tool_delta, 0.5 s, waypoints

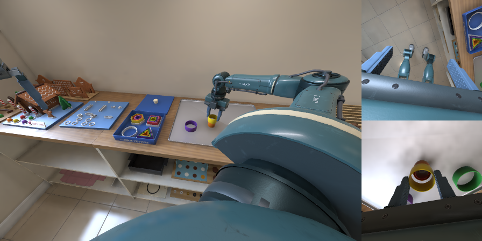R 181 415 526, 0 100 0, 80 0 -60, 49. L -385 161 211, 0 100 0, 70 0 72, 110. Base. Head -46 40. Camera 484, 0 64 77, 100 0 0

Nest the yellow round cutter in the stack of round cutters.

R501500536500500500495 B500500500
